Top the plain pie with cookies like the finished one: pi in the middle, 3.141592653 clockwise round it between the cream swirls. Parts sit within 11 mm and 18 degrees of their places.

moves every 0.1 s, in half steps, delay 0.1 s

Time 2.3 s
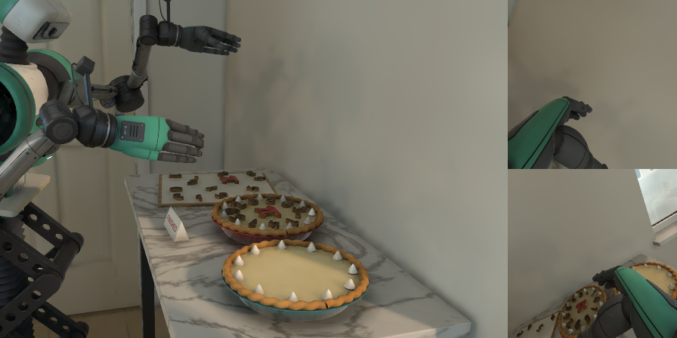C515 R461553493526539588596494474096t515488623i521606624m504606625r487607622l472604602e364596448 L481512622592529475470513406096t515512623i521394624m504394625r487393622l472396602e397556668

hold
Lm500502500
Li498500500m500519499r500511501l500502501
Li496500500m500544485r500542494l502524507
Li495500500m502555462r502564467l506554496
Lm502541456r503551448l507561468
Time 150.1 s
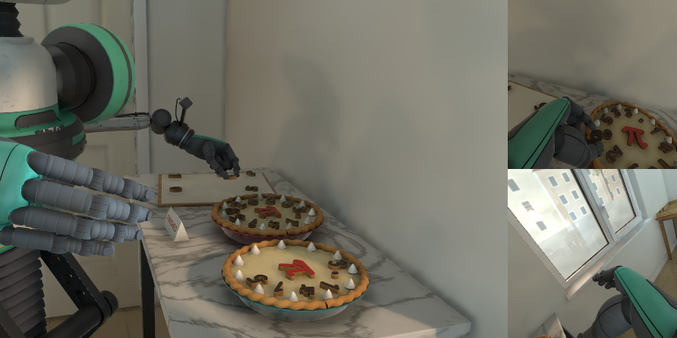C515 R467537361562539568575494435096t515488623i521606624m504606625r487607622l472604602e356576362 L488589564546564439421500439009t516469624i515434625m506456564r490458557l478458552e365559549

L537500419500568500500e579546545
L534500417500568500500e583536549
L532498415500568500500
L530500414500568500500
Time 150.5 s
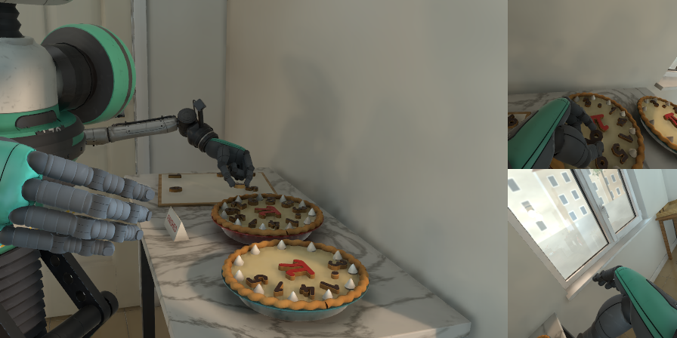C515 R467537361562539568575494435096t515488623i521606624m504606625r487607622l472604602e356576362 L494589546514564425402500482009t516469624i515434625m506456564r490458557l478458552e380569557

L527500410500566500500
L523500409500566500500
L520498405502566500500
L518498402504566499500
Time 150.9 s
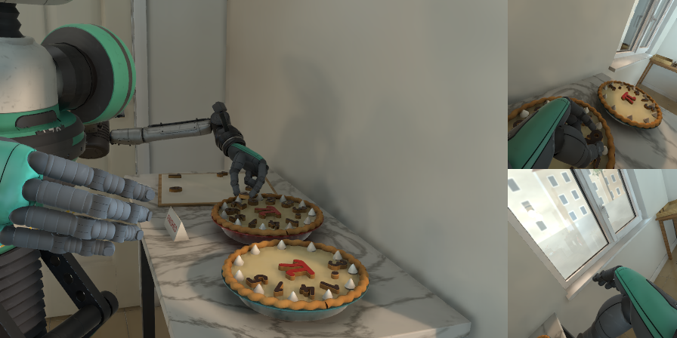C515 R467537361562539568575494434096t515488623i521606624m504606625r487607622l472604602e356576362 L498589528478565427404500529009t516469624i515434625m506456564r490458557l478458552e399570568

L515498398504566497500e621476532
L513500396502566498500e628470523
L509500401501564496500e628468511
L508500407501560496500
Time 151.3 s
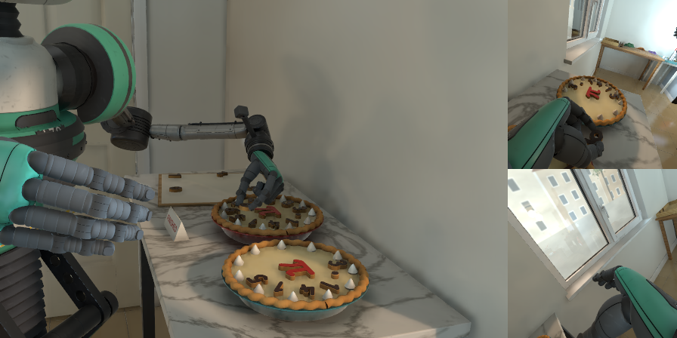C515 R467537361562539568575494434096t515488623i521606624m504606625r487607622l472604602e356576362 L499590509449567446428500569009t516469624i515434625m506456564r490458557l478458552e423565575

L507502412501554496500
L506502416501552496500
L504504416501550496500
L505506410501554494500
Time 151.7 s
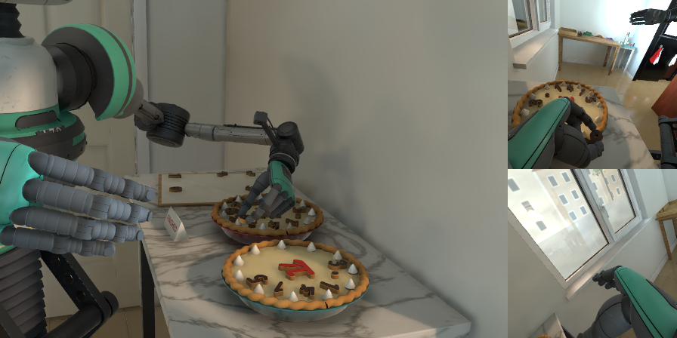C515 R467537361562539568575494434096t515488623i521606624m504606625r487607622l472604602e356576362 L500590493434569471460500591009t516469624i515434625m506456564r490458557l478458552e447562571

L507508399499560494500
L509514397501564492500
L510524403500562490500
L509530421498550490500
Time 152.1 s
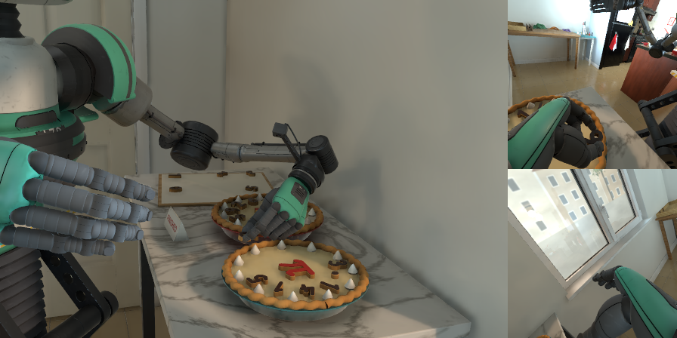C515 R467537361562539568575494434096t515488623i521606624m504606625r487607622l472604602e356576362 L501593476430572500500500600009t516469624i515434625m506456564r490458557l478458552e466569549

L507530446499536492500e540492424
L503522471499522494500e524488461
hold
Lt501494499i500507498m500499499r500500499l501500499
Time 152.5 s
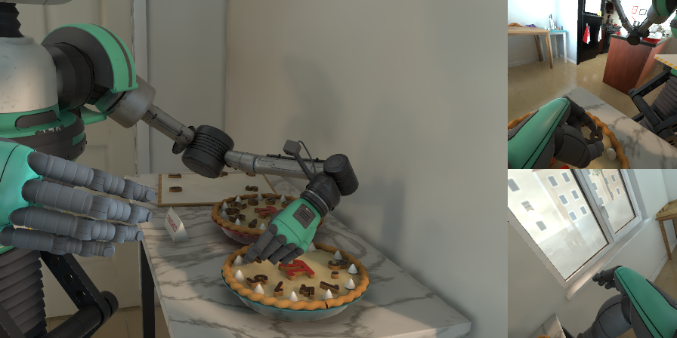C515 R467537361562539568575494434096t515488623i521606624m504606625r487607622l472604602e356576362 L503599467436575516523500597009t516469624i515434625m506456564r490458557l478458552e476568532

Lt501496499i500504499m500499500l501500500
Lm500500502r500500501l501501501
L502500500t500496499m500501503r500501502l500501502
L502504498500496498500m500501503r500501503l500501502
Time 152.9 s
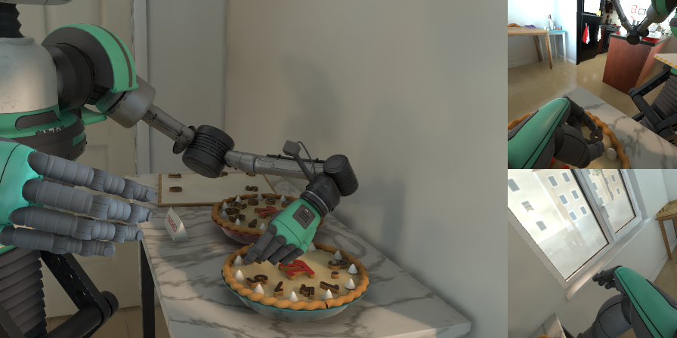C515 R467537361562539568575494434096t515488623i521606624m504606625r487607622l472604602e356576362 L503599467436575515523500597010t517470624i515434625m506455565r490458558l479459552e476568532

L502510498500494498500
L502512500500494500500
L500512500
L500510500
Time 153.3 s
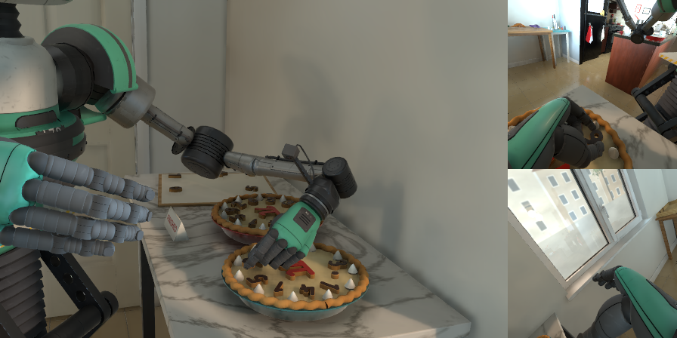C515 R467537361562539568575494435096t515488623i521606624m504606625r487607622l472604602e356576362 L503601466436575513520500598010t516470624i515434625m507456567r490459560l478460554e475569533

L500510500
L500508500
L500506500
L500504500
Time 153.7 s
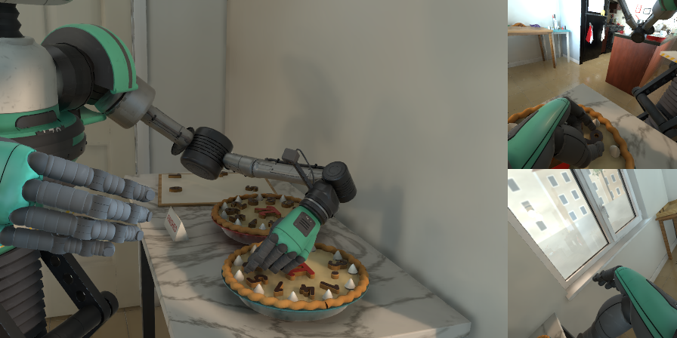C515 R467537361562539568575494435096t515488623i521606624m504606625r487607622l472604602e356576362 L503603466436575513520500598010t516470624i515434625m507456567r490459560l478460554e475569532

L500504500
L500504500
L500504500
L500504500
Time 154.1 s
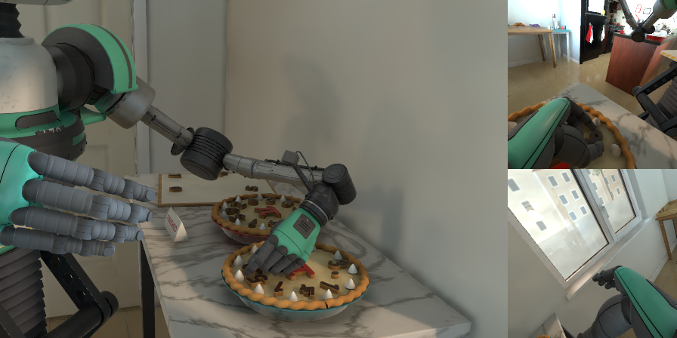C515 R467537361562539568575494435096t515488623i521606624m504606625r487607622l472604602e356576362 L503604466436575513520500598010t516470624i515434625m507456567r490459560l478460554e475570532

hold
L500500500
hold
hold
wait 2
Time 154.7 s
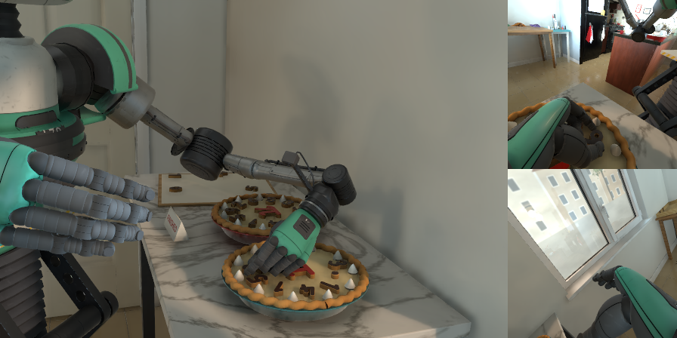C515 R467537361562539568575494435096t515488623i521606624m504606625r487607622l472604602e356576362 L503604466436575513520500598010t516470624i515434625m507456567r490459560l478460554e475570532

hold
L500498500t499496499i500503499l500500501
Lt500499500i500501500l500500501
Lt500501500i500499500l500500499
L500496500i500499500l500500499
L500490500t500502500i500498500
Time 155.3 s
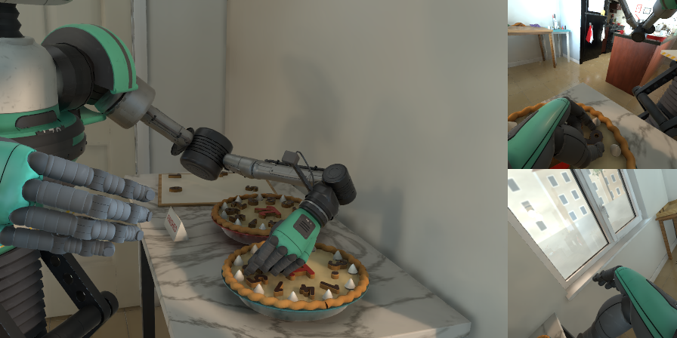C515 R467537361562539568575494435096t515488623i521606624m504606625r487607622l472604602e356576362 L503604466436575513520500598011t516471624i515433625m507456567r490459560l478460554e475570532

L500484502t500503500i500498500
L509476505t500504500i500498500l500500501
L517470507t500504500i500499500m500500502r500500502l500500502
L524472508t499503500r500500503l500500503
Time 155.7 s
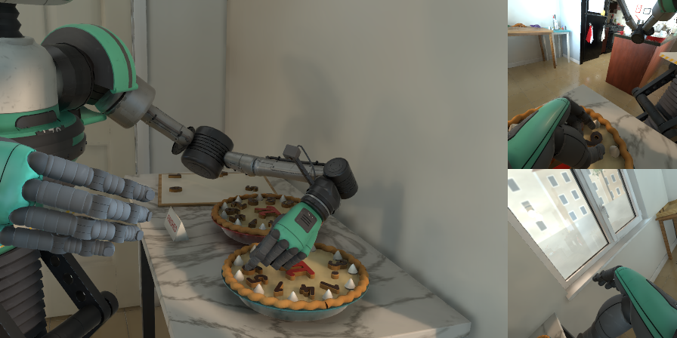C515 R467537361562539568575494435096t515488623i521606624m504606625r487607622l472604602e356576362 L504600467436576513520500598016t516474624i515431625m507456567r490459560l478460554e475569532

L521480506m500500502
L513490506m500500502r500500502
L505496503m500500502r500500502l501500502
Lm500500502
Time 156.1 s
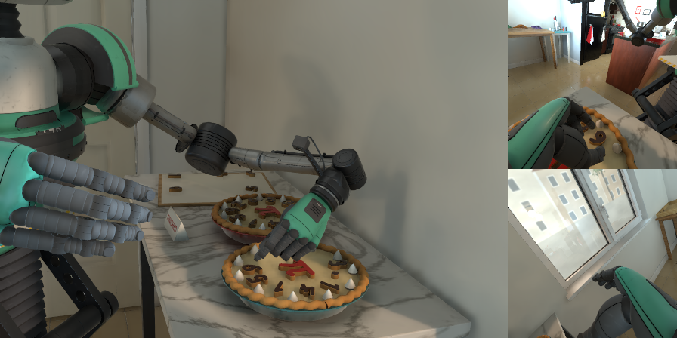C515 R467537361562539568575494435096t515488623i521606624m504606625r487607622l472604602e356576362 L508597468436575513520500598018t515476624i515430625m507456570r490459563l478460557e478566531

Lm500500502r500500502
Lm500500502r500501501l500501501
L502488500500500502500t500505500i500494500m500500502r500501501
L502470500501500506500t500508500i500492500m500500502e511480506
L505462530501488508500i500493500e502478538
L508474580502468512500e474486588
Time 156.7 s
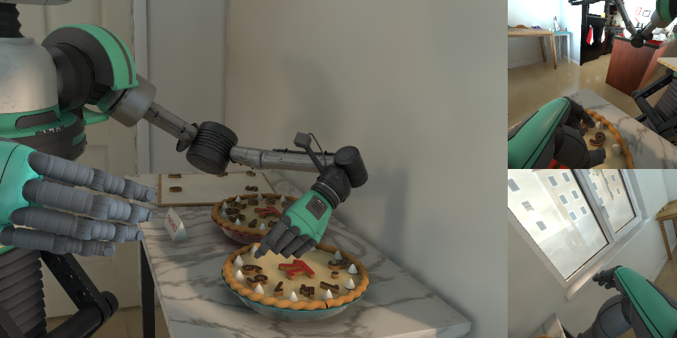C515 R467537361562539568575494434096t515488623i521606624m504606625r487607622l472604602e356576362 L508594468434574513520500598024t515480624i515426625m507456573r490460566l478461559e479565531

L509490624502450512500e444490625
L507498647500442510500e426480638
L508498653499440508500
L506500651497440509500
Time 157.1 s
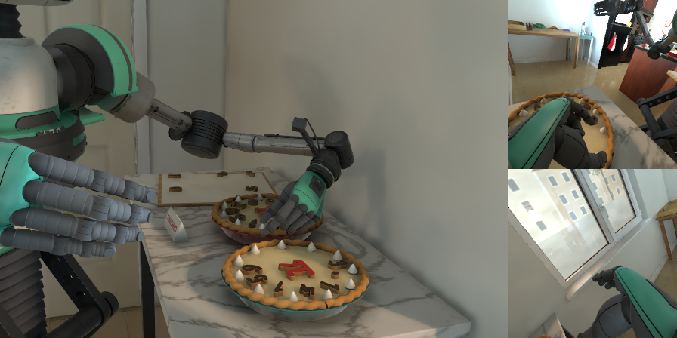C515 R467537361562539568575494435096t515488623i521606624m504606625r487607622l472604602e356576362 L509590488428570493491500600030t515484624i515422625m507456574r490460566l478461559e470562553

L505500633499446506500
L503500603499458504500
L502500581499468504500e455448546
L498502573499472504500
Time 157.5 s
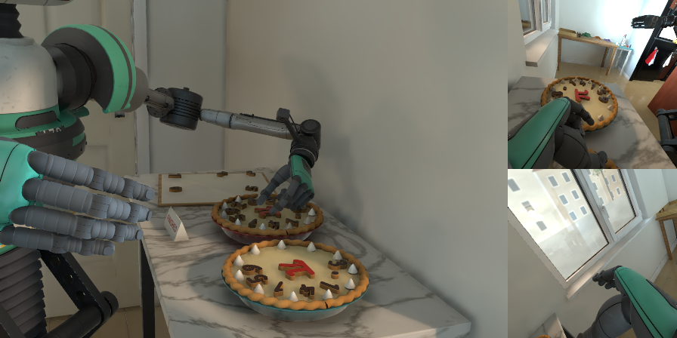C515 R467537361562539568575494435096t515488623i521606624m504606625r487607622l472604602e356576362 L511590513433567466455501589030t515484624i515422625m507456574r490460566l478461559e454550573

L498502569500472502500e467438534
L496502560500476502500e470454525
L494502550500480502500e466494516
L494502546500482502500e457528509
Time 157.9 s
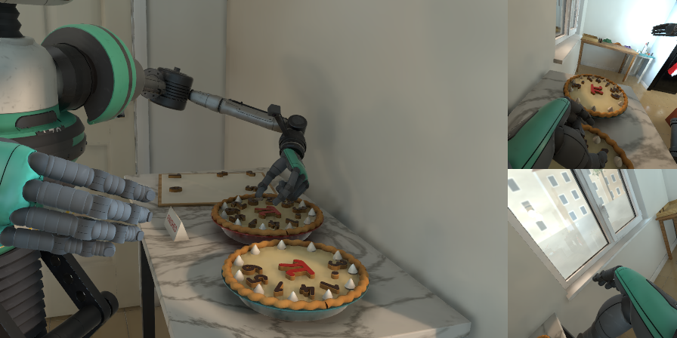C515 R467537361562539568575494435096t515488623i521606624m504606625r487607622l472604602e356576362 L511590526440565453439501579030t515484624i515422625m507456574r490460566l478461559e447539580

L494502546500482502500e454538506
L494500546500482502500
L494500548500480500500
L488500573500468500500
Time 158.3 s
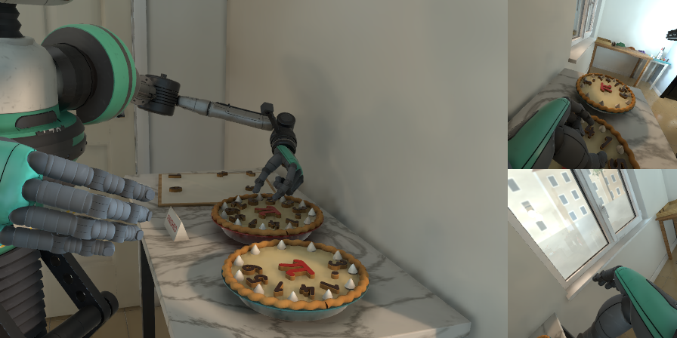C515 R467537361562539568575494435096t515488623i521606624m504606625r487607622l472604602e356576362 L510590534446565446429500571030t515484624i515422625m507456574r490460566l478461559e439545581

L480500611500452500500
L467500638502440502500e394534498
L458500645504434499500e389524493
L451498640506434499500e394526484
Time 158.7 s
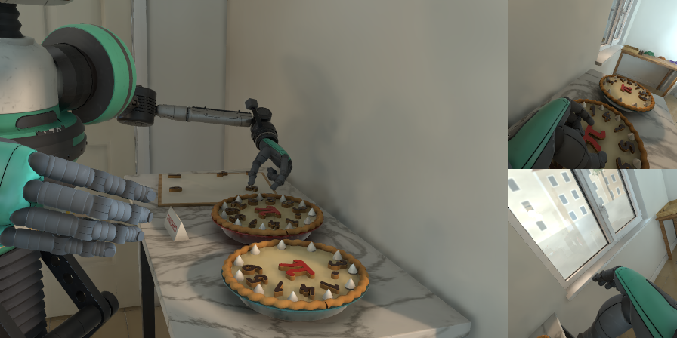C515 R467537361562539568575494435096t515488623i521606624m504606625r487607622l472604602e356576362 L508590554465565432411500546030t515484624i515422625m507456574r490460566l478461559e422553582

L446498635506434499500e402534472
L441498630508434501500e412542460
L434500627508434501500e420534459
L432502625511434502500e432532457
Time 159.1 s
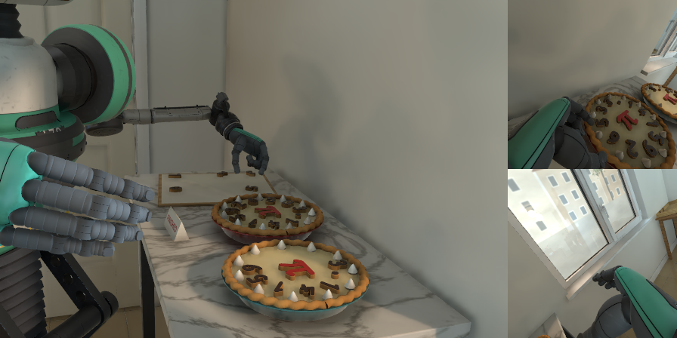C515 R467537361562539568575494435096t515488623i521606624m504606625r487607622l472604602e356576362 L499590581499568426400500502030t515484624i515422625m507456574r490460566l478461559e402559577

L432506625511434504500e440524459
L436510623511434504500e450512468
L440516622509434505500e459506473
L446524623509434505500e480518475
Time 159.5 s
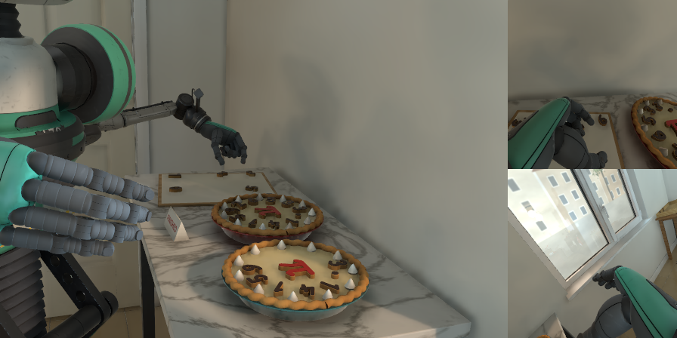C515 R467537361562539568575494435096t515488623i521606624m504606625r487607622l472604602e356576362 L486591607530573438410500457030t515484624i515422625m507456574r490460566l478461559e390563569

L452534622509436507500e491518481
L463548616508440509500
L472558606508444509500
L482554586507456507500
